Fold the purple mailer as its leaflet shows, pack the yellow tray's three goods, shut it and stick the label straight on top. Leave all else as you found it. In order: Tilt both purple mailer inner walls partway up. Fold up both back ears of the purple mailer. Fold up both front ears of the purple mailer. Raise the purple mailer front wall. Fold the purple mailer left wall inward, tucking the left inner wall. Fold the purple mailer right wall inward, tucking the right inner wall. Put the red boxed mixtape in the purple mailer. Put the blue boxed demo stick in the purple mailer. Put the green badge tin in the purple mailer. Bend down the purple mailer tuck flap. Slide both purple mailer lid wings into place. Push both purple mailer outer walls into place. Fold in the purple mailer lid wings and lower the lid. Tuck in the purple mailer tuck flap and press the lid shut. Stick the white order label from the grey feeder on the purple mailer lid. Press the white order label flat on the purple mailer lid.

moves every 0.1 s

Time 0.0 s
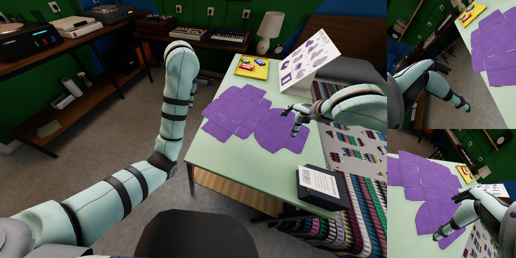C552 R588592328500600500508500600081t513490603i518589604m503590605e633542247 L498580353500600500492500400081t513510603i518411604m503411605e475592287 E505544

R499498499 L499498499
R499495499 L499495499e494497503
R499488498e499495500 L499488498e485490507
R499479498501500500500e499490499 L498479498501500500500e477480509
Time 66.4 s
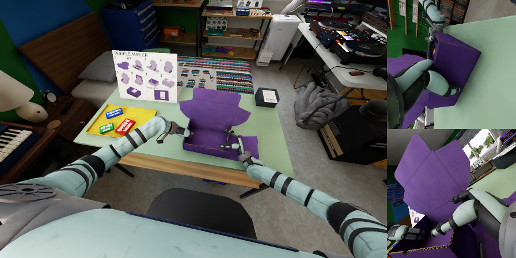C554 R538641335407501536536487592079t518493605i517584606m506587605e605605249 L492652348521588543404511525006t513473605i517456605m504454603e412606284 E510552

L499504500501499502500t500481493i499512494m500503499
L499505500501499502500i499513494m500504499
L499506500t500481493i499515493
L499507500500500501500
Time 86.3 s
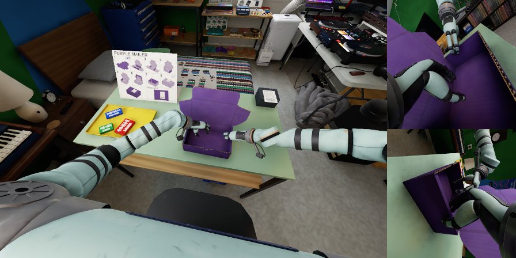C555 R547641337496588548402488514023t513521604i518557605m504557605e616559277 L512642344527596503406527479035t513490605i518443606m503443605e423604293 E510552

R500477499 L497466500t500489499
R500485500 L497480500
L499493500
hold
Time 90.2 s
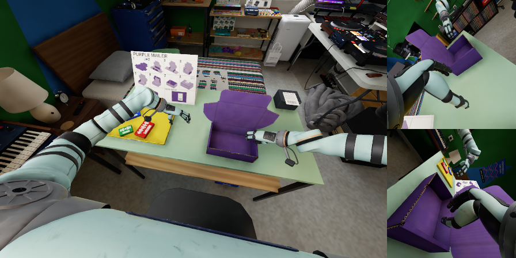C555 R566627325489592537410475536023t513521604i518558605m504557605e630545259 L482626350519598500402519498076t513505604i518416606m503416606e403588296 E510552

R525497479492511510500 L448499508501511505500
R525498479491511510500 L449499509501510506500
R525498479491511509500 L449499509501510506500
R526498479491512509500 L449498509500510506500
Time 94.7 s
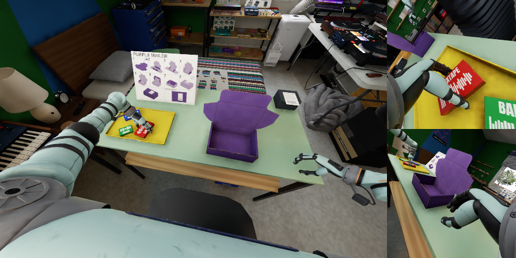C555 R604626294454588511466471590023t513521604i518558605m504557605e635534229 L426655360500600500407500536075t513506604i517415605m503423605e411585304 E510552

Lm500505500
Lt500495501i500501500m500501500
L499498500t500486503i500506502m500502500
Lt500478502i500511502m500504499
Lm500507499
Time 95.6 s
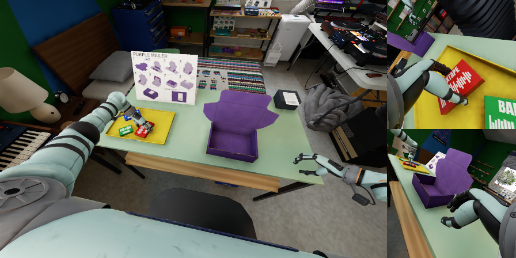C555 R604626294454588511466471590023t513521604i518558605m504557605e635534229 L426655360500600500407500536066t513500606i517421607m503422605e411585304 E510552

L500492498
L500479499
L500461499
L504451497
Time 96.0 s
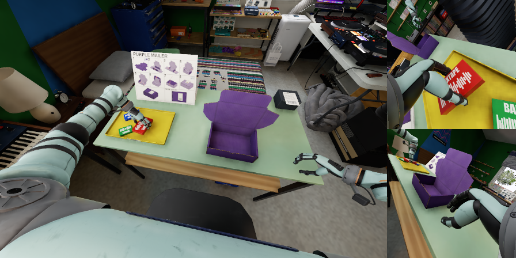C555 R605626293454588511466471590023t513521604i518558605m504557605e635534229 L427643360499600500407499536066t513500606i517421607m503422605e404583301 E510552

L512449496500499499500
L525460494
L539476492499499499500
L548488490499498499500
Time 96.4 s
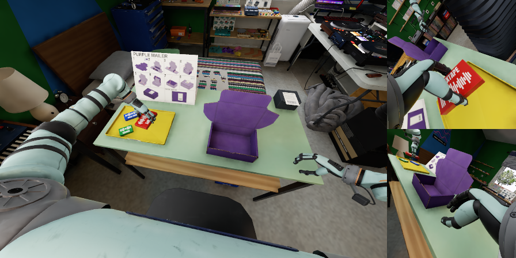C554 R605626294454588511466471590023t513521604i518558605m504557605e635535229 L440629357499600500406499534066t513500606i517421607m503422605e398579299 E510552

L551495489500498499500
L552498489500498499500
L552498489500498499500
L551498489500498499500
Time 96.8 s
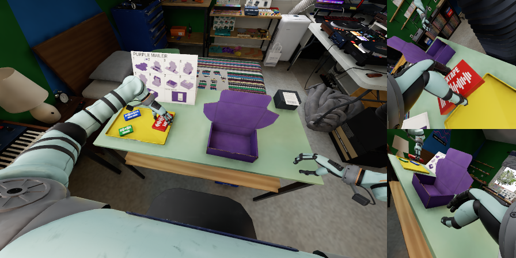C555 R604626294454588511466471590023t513521604i518558605m504557605e635534229 L463628353499600500405499531066t513500606i517421607m503422605e403582300 E510552

L551499489500498499500
L552499489500498499500
L552498489500498499500
L551498489
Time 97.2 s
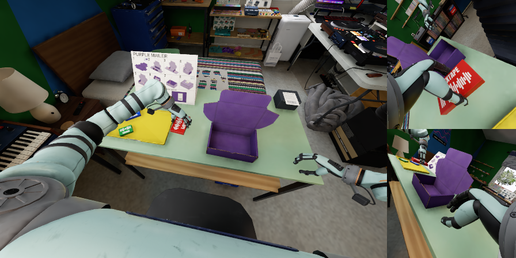C555 R604626294454588511466471590023t513521604i518558605m504557605e635534229 L486628348500600500404500529066t513500606i517421607m503422605e413586305 E510552

L551498488500498500500
L551498489
L550498489501498499500
L550499489501498499500
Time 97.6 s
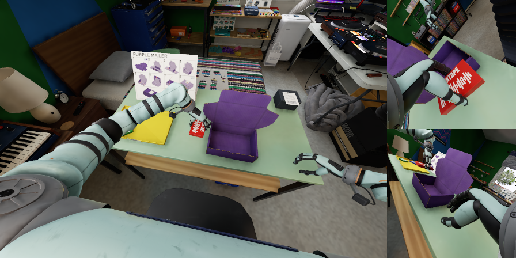C555 R604626293454588511466471590023t513521604i518558605m504557605e635534229 L506628344499600500404499526066t513500606i517421607m503422605e427588309 E510552

L550498489501498499500
L550498489500498499500
L550499489500498500500
L550500489501498500500
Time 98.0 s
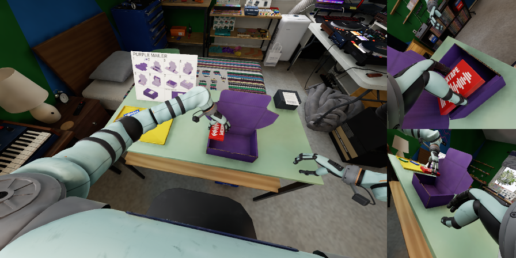C555 R604626293454588511466471590023t513521604i518558605m504557605e635534229 L529629340499600499403499524066t513500606i517421607m503422605e444587311 E510552

L548503489501498499500t498486501m501511499
L541514491501498499500
L530531493
L517543496
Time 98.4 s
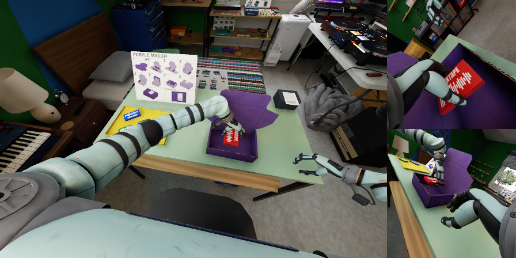C555 R604626294454588511466471590023t513521604i518558605m504557605e634534229 L548639336499600500402499522066t512500606i518421607m504422605e462588308 E510552

L505549498
L499541499
L498525499
L498512499t501486501
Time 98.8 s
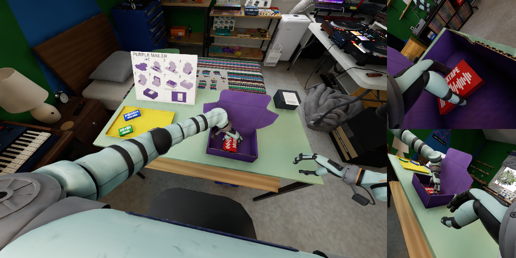C555 R604626294454588511466471590023t513521604i518558605m504557605e635534229 L549654336500600500402500521066t512500606i518421607m504422605e470592302 E510552

L498505500
L498502500
hold
L498500499500499500500
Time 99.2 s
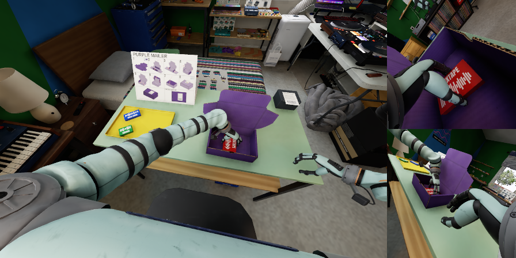C554 R604626294454588511466471590023t513521604i518558605m504557605e635534229 L549655337500600500402500521066t512501605i518421607m504422605e471592302 E510552

hold
hold
L499498499500500500500
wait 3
Lt501491501i499503501m500506500
Lt500499500i500501500m500501500
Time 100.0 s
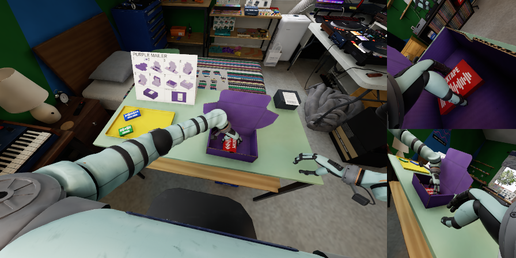C555 R604626294454588511466471590023t513521604i518558605m504557605e635534229 L549655336500600500402500521067t512501605i518421607m504423605e470592302 E510552

Lt500501500i500499500m500499500
Lt500501500m500498500
Lt500501500i500498500m500497500
Lt500501500i500498499m500497500
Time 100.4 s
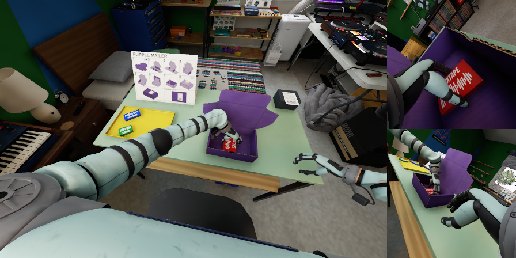C555 R604626294454588511466471590023t513521604i518558605m504557605e635534229 L549655336500600500402500521072t512504605i518419607m504420605e470592302 E510552

Lt500505499i500493498m500492500
Lt500507498i500490496m500491500
Li500488495
Lt500502500i500494498
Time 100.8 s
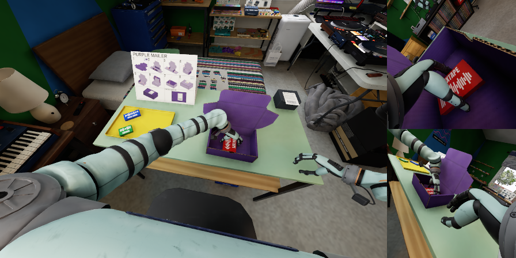C555 R604626294454588511466471590023t513521604i518558605m504557605e635534229 L549655336500600500402500521081t512511603i517412604m504411606e470592302 E510552

Li500498500
hold
L499490499
L498469499
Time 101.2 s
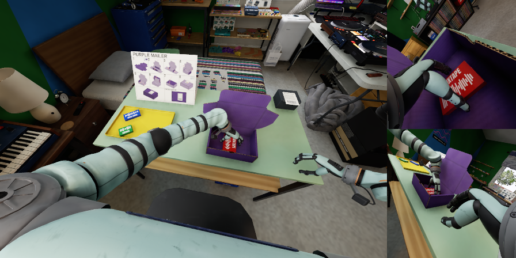C555 R604626294454588511466471590023t513521604i518558605m504557605e635534229 L549652336500600500402500521081t512510603i518411604m504411605e469592302 E510552

L495452500500499500500
L490447501500497500500
L483450503500493500500
L472461505499489500500
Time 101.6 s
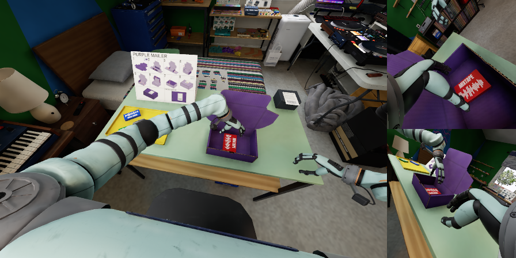C555 R604626294454588511466471590023t513521604i518558605m504557605e635534229 L544631337500600501401500513081t512510603i518411604m504411605e458589309 E510552

L463474507499485500500
L459486508499483500500
L457495508499482500500
L456498508499482500500
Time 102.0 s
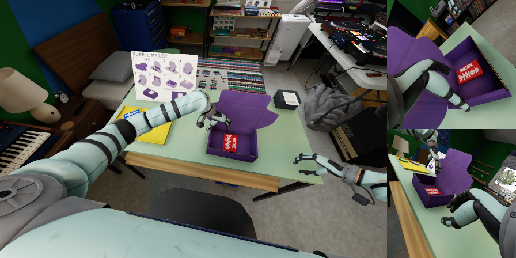C555 R604626294454588511466471590023t513521604i518558605m504557605e635534229 L526626341500600500401500487081t512509603i518411604m504411605e439589310 E510552

L456499509500482500500
L457499509500482500500t500501500
L457499509500482500500
L457499510500482500500
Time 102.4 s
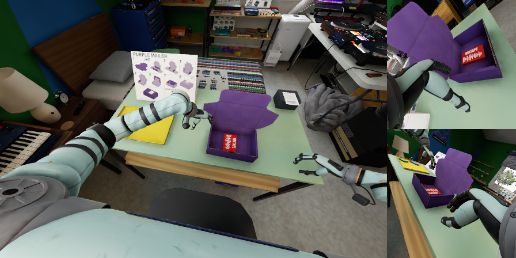C555 R604626294454588511466471590023t513521604i518558605m504557605e635534229 L507626345500600501409501460081t512510603i518411604m504411605e422591305 E510552

L458499511499482500500
L458498513499482501500
L458499514500482501500
L458499515500482500500
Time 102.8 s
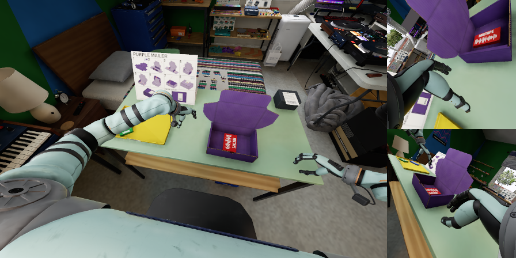C555 R604626294454588511466471590023t513521604i518558605m504557605e635535229 L491626350500600500421500439081t513510603i518411604m504411605e409589300 E510552

L459499516500482500500
L459499516500482500500e483499488
L459499517501482501500
L459499518501482501500
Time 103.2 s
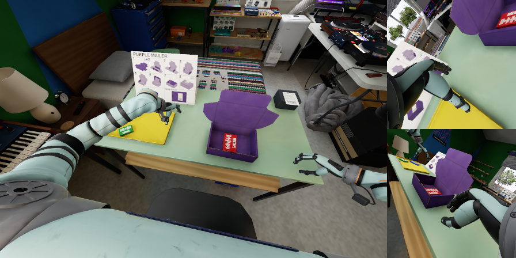C555 R604626294454588511466471590023t513521604i518558605m504557605e635535229 L471626359500600500444500417081t512510603i518411604m504411605e401588295 E510552

L459498518500482500500
L459499518500482500500
L460499519500482501500
L460499518500482501500
